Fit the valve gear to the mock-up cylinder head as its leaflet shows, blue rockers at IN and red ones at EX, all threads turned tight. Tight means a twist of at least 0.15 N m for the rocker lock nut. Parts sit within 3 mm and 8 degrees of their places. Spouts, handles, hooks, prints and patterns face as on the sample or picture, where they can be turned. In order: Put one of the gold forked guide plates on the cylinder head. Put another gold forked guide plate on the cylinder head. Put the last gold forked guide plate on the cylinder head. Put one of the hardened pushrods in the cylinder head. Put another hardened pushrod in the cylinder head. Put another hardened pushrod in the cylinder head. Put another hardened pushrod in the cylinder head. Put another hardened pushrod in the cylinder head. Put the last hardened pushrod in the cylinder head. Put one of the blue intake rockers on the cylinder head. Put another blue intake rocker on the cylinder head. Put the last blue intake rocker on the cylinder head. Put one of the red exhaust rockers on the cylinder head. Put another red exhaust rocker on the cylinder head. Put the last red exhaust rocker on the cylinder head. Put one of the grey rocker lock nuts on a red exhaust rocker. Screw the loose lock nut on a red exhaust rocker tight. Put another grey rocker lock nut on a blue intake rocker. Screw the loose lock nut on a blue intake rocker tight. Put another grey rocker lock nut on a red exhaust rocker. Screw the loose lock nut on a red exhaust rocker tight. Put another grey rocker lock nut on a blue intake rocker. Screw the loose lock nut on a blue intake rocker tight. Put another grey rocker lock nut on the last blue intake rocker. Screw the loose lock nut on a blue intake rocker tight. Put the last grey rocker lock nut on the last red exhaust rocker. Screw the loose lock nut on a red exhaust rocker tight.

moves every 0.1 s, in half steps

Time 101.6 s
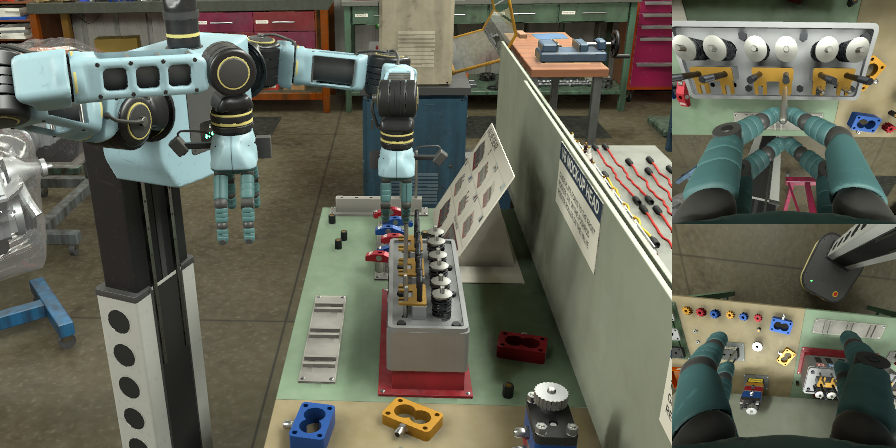C524 R461610508500600500496500600112t519434631i519566631m481566631r481434631e388556486 L524641576499600501494500400002t519509631i519490631m481495630r481507630e523590652

L496610499
L496614501
L498602501
L497588503
L499562504
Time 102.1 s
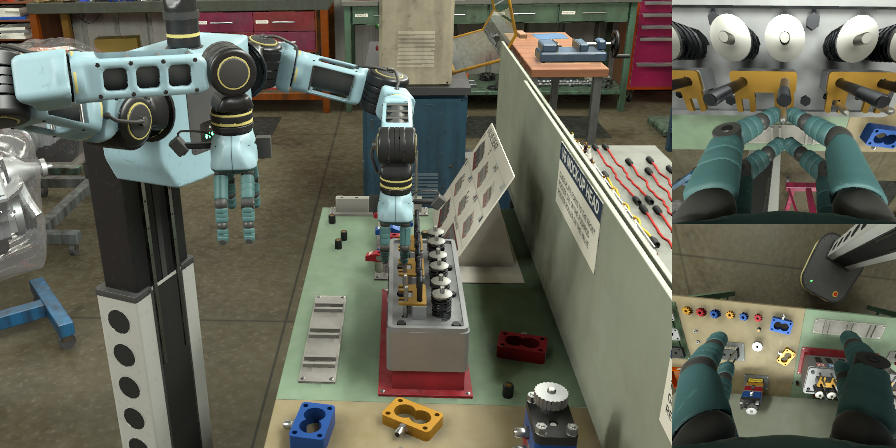C524 R461610508500600500496500600112t519434631i519566631m481566631r481434631e388556486 L524662575499600501493501400002t519509631i519490631m481495630r481507630e522599652

L499538504
hold
hold
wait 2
Lt500496498i500508497m500506497r500494497
Lt500499500i500499500m500501500r500501500
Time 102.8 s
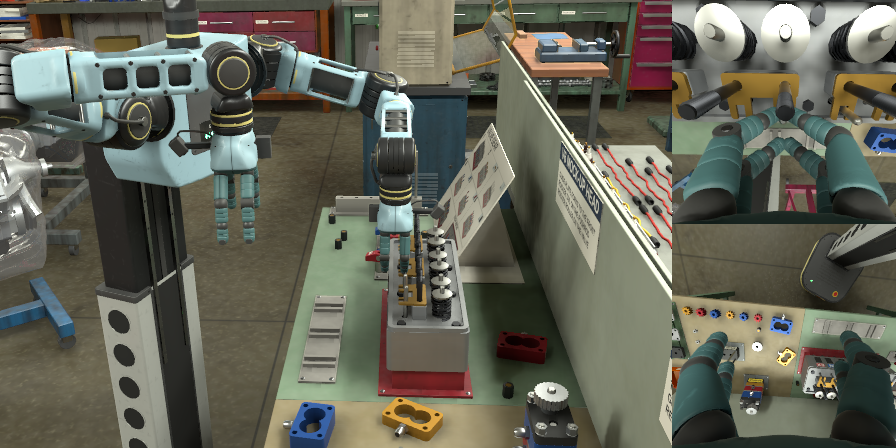C524 R461610508500600500496500600112t519434631i519566631m481566631r481434631e388556486 L523665576499600500493500400003t519509631i519490631m481495630r481507630e521601652

Lt500502500i500498500m500498500r500502500
Lt500504500i500496500m500496500r500504500
Lt500509500i500492500m500489500r500508500
Li500493499r500508500
Li500496500m500492501
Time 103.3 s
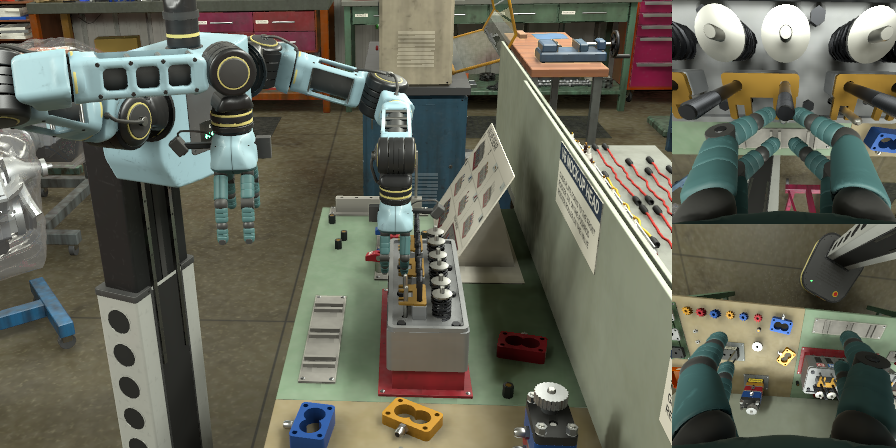C524 R461610508500600500496500600112t519434631i519566631m481566631r481434631e388556486 L524665576499600500493500400018t519517631i519483632m481487631r481514631e521601652

Lt500501500
Lr500502501
hold
Lm500499500
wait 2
L499486502
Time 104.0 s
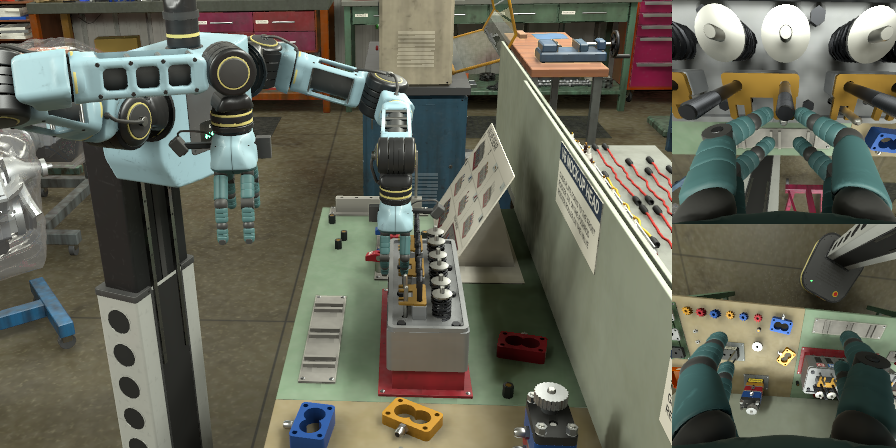C524 R461610508500600500496500600112t519434631i519566631m481566631r481434631e388556486 L524665576499600500493500400020t519518631i519481632m481482631r481518632e521601652

L499472504
L499446512
L499428527
L498424564
L498432601
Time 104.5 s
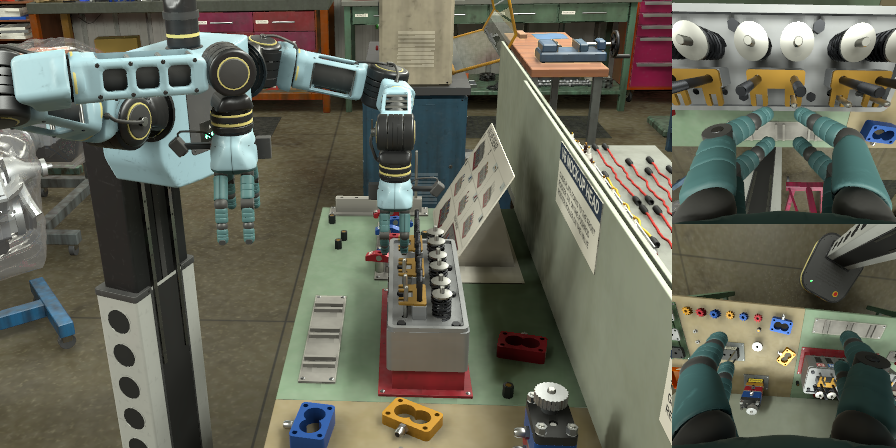C524 R461610508500600500496500600112t519434631i519566631m481566631r481434631e388556486 L524654581500600500494500400020t519518631i519481632m481482631r481518632e522597656

L498452643
L499470670
L498488687
L497500691
L496508693
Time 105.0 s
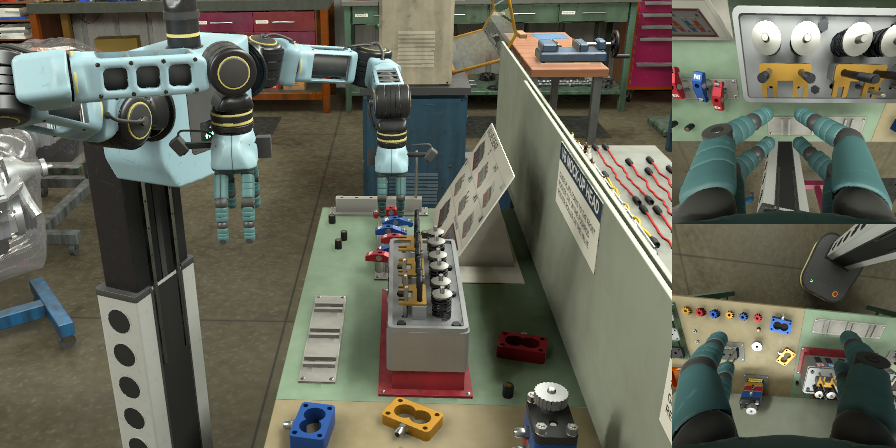C524 R461610508500600500496500600112t519434631i519566631m481566631r481434631e388556486 L524649614500600499494499400020t519518631i519481632m481482631r481518632e515592687

L494510692
L494512692
L494510692
L496510693
L496510693e344446578
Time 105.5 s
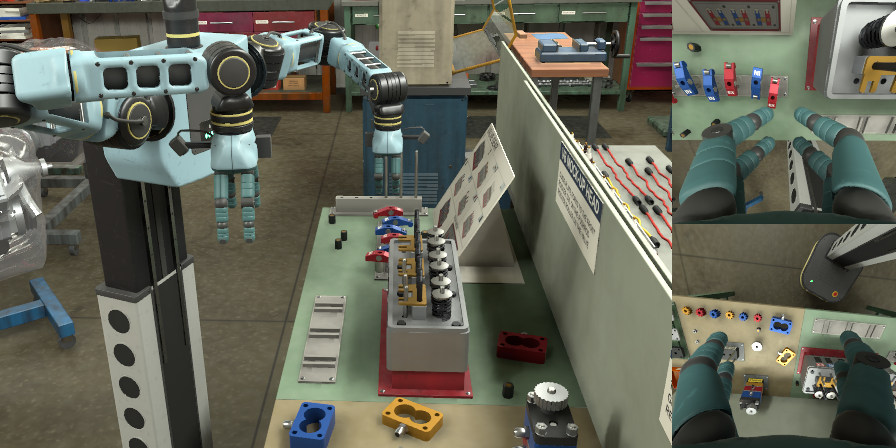C524 R461610508500600500496500600112t519434631i519566631m481566631r481434631e388556486 L524652651500600499494499400020t519518631i519481632m481482631r481518632e489584715

L496510693e351452555
L497510691e360458539
L497510691e379464521
L497510691e399470510
L494512692e418476503
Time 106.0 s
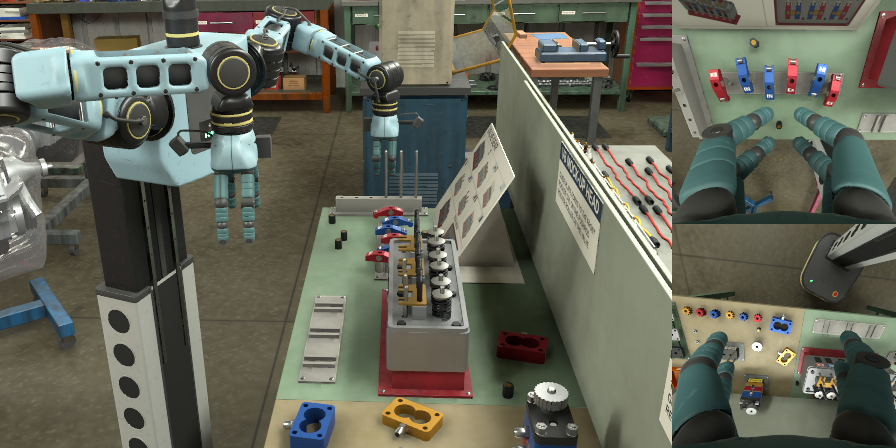C524 R461610508500600500496500600112t519434631i519566631m481566631r481434631e388555486 L524654689499600499493499400020t519518631i519481632m481482631r481518632e462575723

L494510692e435484500
L494510692e454492499
L497510691e471502500
L497510689502500499500
L498510680
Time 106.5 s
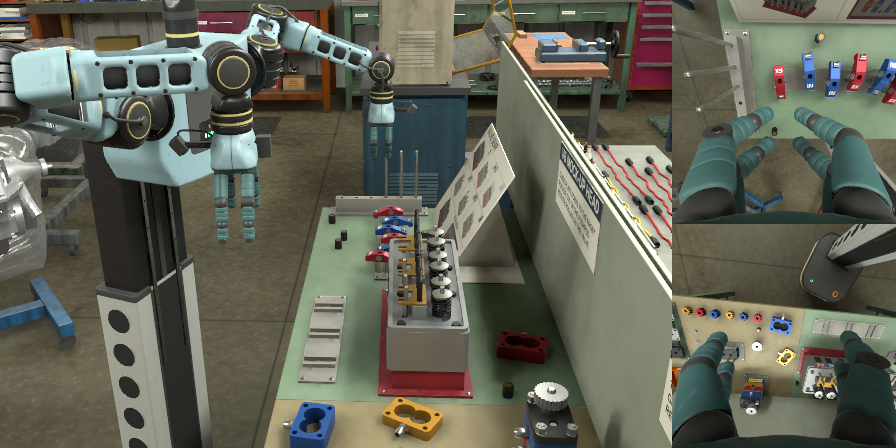C524 R461610508500600500496500600112t519434631i519566631m481566631r481434631e388555486 L524656726499600499494499400020t519518631i519481632m481482631r481518632e453574723

L497508662
L498506635
L499504598
L499502562
L499500533
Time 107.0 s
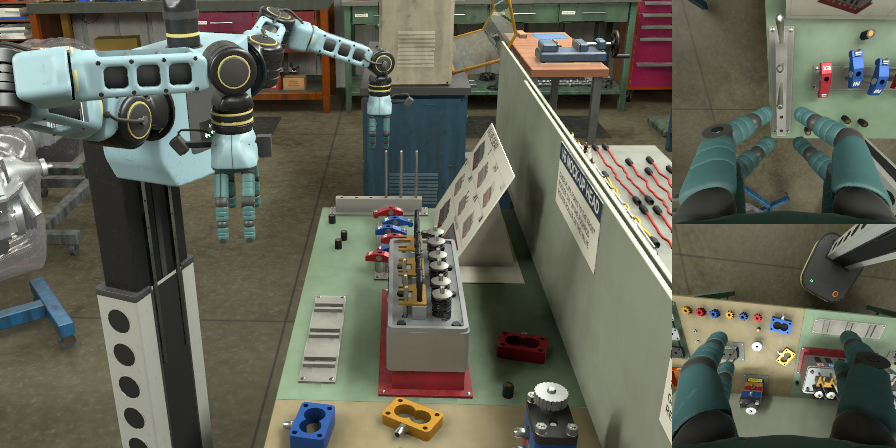C524 R461610508500600500496500600112t519434631i519566631m481566631r481434631e388555486 L524657749500600499494499400020t519518631i519481632m481482631r481518632e457576723

hold
hold
hold
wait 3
L497498495
hold
